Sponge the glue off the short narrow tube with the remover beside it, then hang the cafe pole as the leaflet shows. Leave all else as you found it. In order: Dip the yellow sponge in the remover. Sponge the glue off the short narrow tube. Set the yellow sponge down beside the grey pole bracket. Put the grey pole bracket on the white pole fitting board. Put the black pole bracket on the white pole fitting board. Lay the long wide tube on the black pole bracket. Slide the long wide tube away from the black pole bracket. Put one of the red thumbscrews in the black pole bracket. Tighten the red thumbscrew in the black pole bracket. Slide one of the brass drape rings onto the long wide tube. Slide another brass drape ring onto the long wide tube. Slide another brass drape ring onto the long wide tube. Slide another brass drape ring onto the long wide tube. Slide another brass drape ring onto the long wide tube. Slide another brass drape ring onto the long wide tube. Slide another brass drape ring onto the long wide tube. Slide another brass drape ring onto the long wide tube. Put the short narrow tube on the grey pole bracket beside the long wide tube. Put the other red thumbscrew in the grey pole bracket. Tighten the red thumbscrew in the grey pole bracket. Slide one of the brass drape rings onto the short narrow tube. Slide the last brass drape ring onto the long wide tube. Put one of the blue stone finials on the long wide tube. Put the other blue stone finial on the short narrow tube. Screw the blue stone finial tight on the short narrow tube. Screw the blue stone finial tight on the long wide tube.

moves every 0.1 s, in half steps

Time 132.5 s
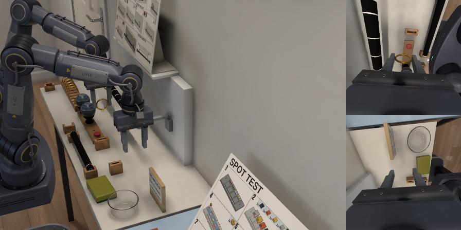C528 R463696565499600500408499461050e387618567 L427702650499600500408499461046e360621684

L554506375
L554506382
L557504406
L565502431
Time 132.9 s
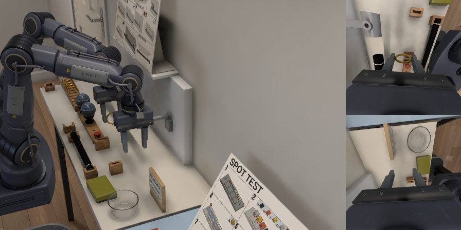C528 R463696565499600500408499461050e387618567 L441703623499600500408499461046e375628667

L573502478
L577500513
L564498526
L543498523
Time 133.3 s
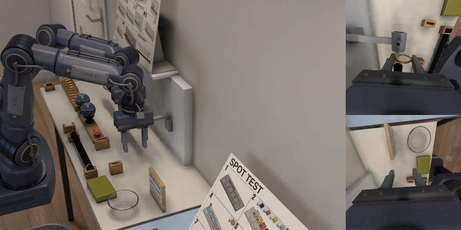C528 R463696565499600500408499461050e387618567 L456703625499600500408499461046e386638662

L520498513
hold
L498500501
hold
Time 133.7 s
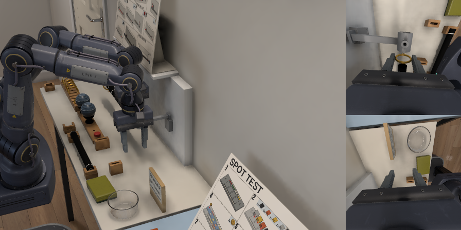C528 R463696565499600500408499461050e387618567 L457703626500600500408500461046e387639661

hold
hold
hold
L497496502
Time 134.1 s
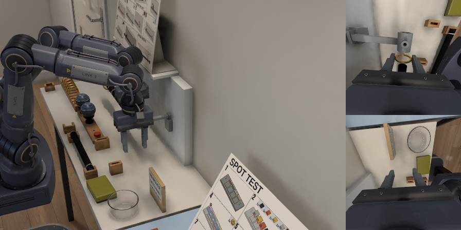C528 R463696565499600500408499461050e387618567 L457703626500600500408500461046e388639661

hold
L497498502
hold
hold
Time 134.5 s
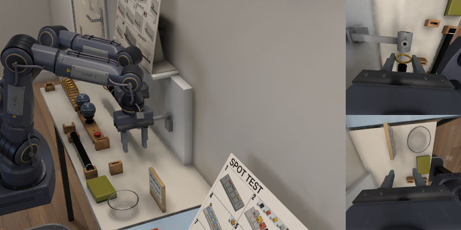C528 R463696565499600500408499461050e387618567 L457703626500600500408500461046e387639662

L491498515
L483498534e489482531
L473496562e475470551
L462496587e462462564
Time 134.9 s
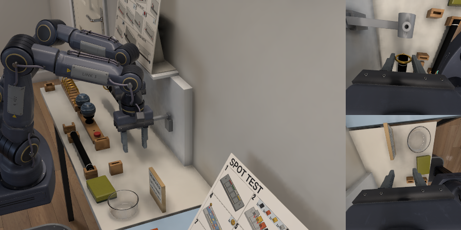C528 R463696565499600500408499461050e387618567 L453703635500600500408500461046e384635668

L456496603e453460569
L452498612
L452498612
L450496613503500501500
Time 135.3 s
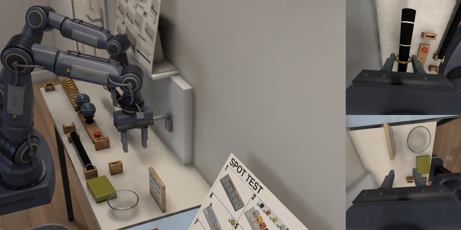C528 R463696565499600500408499461050e387618567 L445703656500600500408500461046e373627683

L450496613
L452496612
L457498605
L462498590
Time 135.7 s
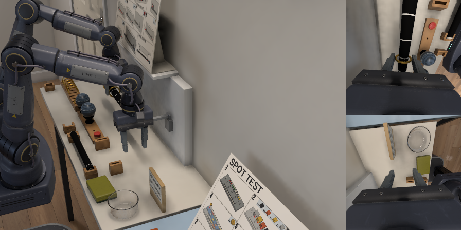C528 R463696565499600500408499461050e387618567 L434703682500600501408500461046e361623693

L473502562
L485504533500500500516
L492504514
hold
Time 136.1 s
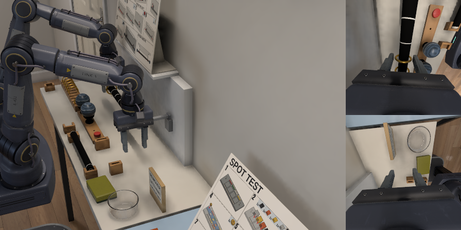C528 R463696565499600500408499461050e387618567 L431703689500600501408500461060e357622697

L497498499
hold
hold
hold
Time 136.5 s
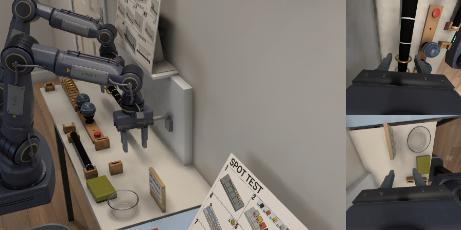C528 R463696565499600500408499461050e387618567 L431703688500600501408500461062e357622697

hold
L497482499
L496462500
L485444502
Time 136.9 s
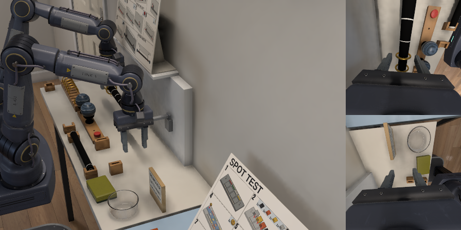C528 R463696565499600500408499461050e387618567 L431700688500600501408500461062e355621696

L467438504
L433456513
L398478526
L381496548
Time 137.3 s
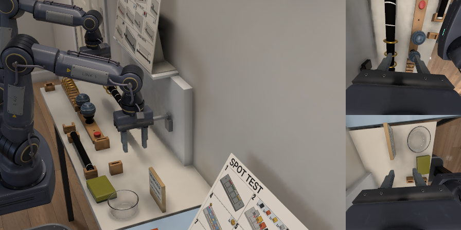C528 R463696565499600500408499461050e387618567 L415690692501600501408501461062e341618698

L385506569
L402518592
L420528609
L432534618
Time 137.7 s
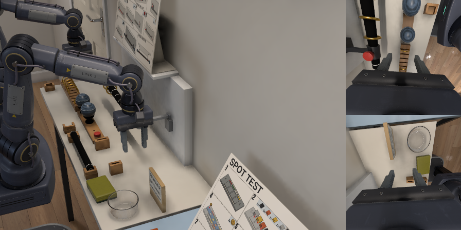C528 R463696565499600500408499461050e387618567 L396695713501600500408501461062e321619701

L438536619
L442544614
L443558606500500500500
L459574578
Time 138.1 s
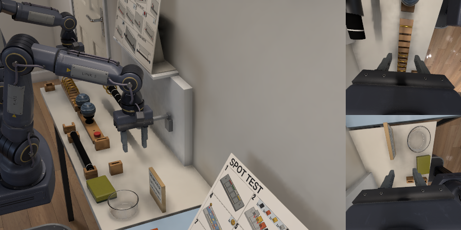C528 R463696565499600500408499461050e387618567 L384706736500600500408500461062e318619701

L472584553
L485572528
L493548511
L497524502
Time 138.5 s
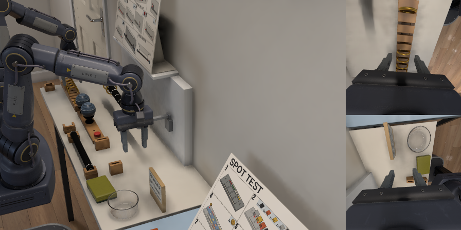C528 R463696565499600500408499461050e387618567 L381720742500600500408500461062e326619704

hold
L499500498
hold
hold
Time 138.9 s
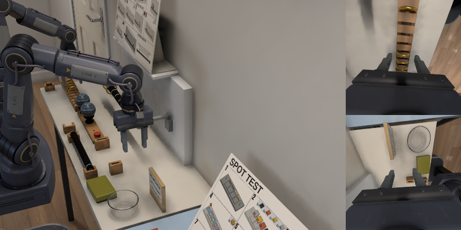C528 R463696565499600500408499461050e387618567 L381720742500600500408500461062e326619704

hold
L500498500
L502498499
hold
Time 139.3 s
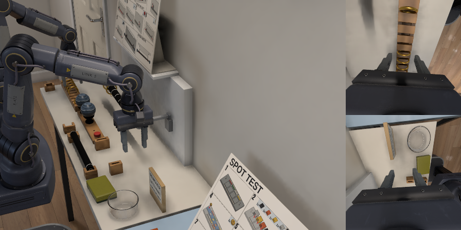C528 R463696565499600500408499461050e387618567 L381720742500600500408500461062e326619704

L499500498
hold
hold
L497508499
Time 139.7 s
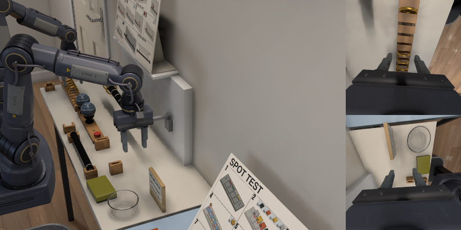C528 R463696565499600500408499461050e387618567 L381720742500600500408500461062e326619704

L497520499
L497532499
L496540500
L496536500
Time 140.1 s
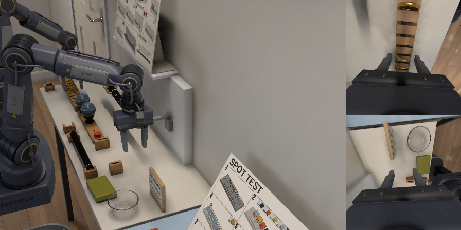C528 R463696565499600500408499461050e387618567 L381728742500600500408500461062e330620706

L497526499500500500478
L497512499
hold
hold
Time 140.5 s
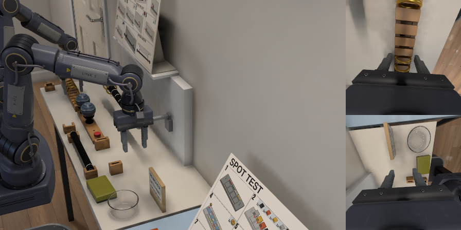C528 R463696565499600500408499461050e387618567 L381730742500600500408500461054e333621707

hold
hold
L499496498
L499484498500500500493
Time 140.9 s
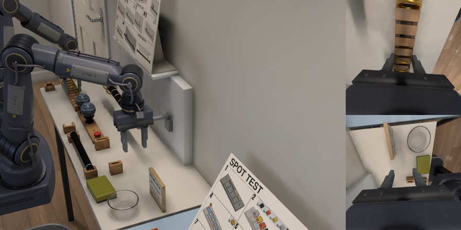C528 R463696565499600500408499461050e387618567 L381730741500600500408500461046e332620707

L500464500500502500504
L498430501
L499402498500500500500
L504388488
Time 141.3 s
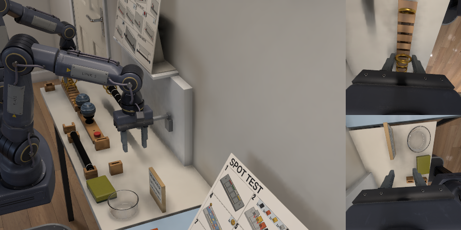C528 R463696565499600500408499461050e387618567 L381714741500600500408500462046e324619703

L515394474
L531420448
L546456419
L559482397
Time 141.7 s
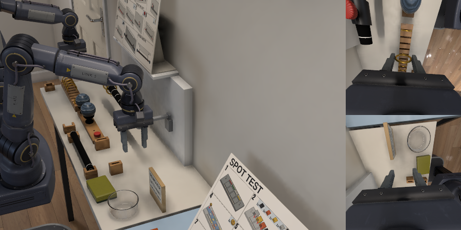C528 R463696565499600500408499461050e387618567 L387700731500600500408500461046e318619701

L565494389
L566500383
L562502384
L558504381
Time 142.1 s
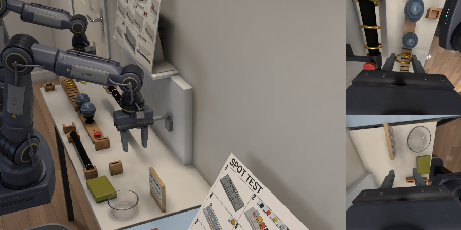C528 R463696565499600500408499461050e387618567 L403699704499600500408500461046e327619701

L557502380
L554504379
L551506381
L550506377
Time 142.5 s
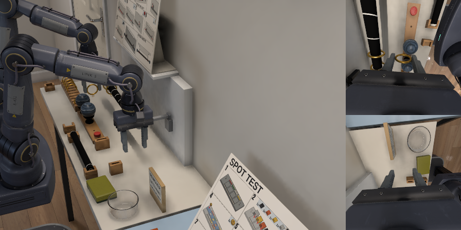C528 R463696565499600500408499461050e387618567 L413700681500600500408500461046e341618698

L550504377
L551504378
L551504378
L550506379
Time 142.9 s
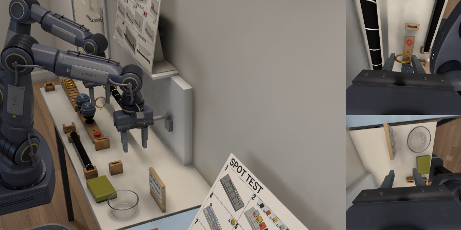C528 R463696565499600500408499461050e387618567 L425702655499600500408499461046e358620687

L550506379
L551506378
L552504383
L557504410
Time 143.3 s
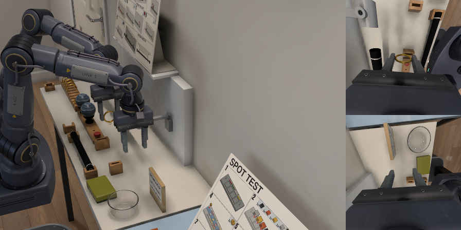C528 R463696565499600500408499461050e387618567 L436703629499600500408499461046e373626671

L566502443
L573500488
L574500517
L560500528
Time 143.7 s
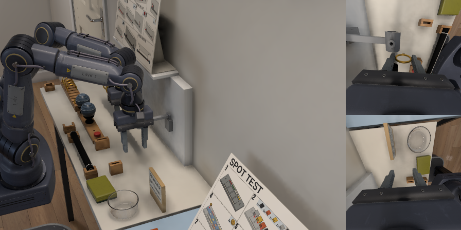C528 R463696565499600500408499461050e387618567 L453704624499600500408499461046e384636663

L540498520
L521498511
hold
hold
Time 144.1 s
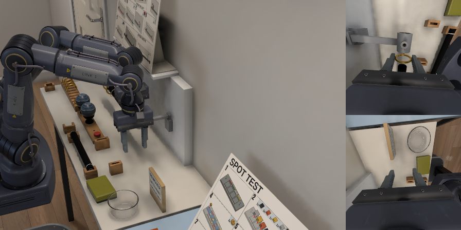C528 R463696565499600500408499461050e387618567 L457704626500600500408500461046e388640662

L497498502
hold
hold
L497498502
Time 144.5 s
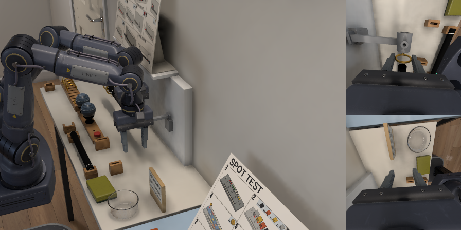C528 R463696565499600500408499461050e387618567 L457704626500600500408500461046e388639662

hold
L497498502
hold
hold
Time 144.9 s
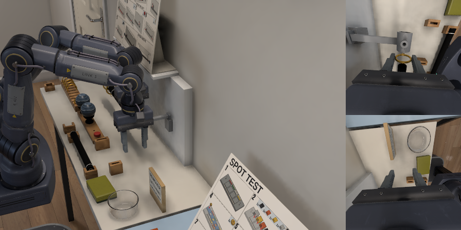C528 R463696565499600500408499461050e387618567 L457704626500600500408500461046e388639662

L491498515
L482498535
L471496567e474470554
L461496593e463462570
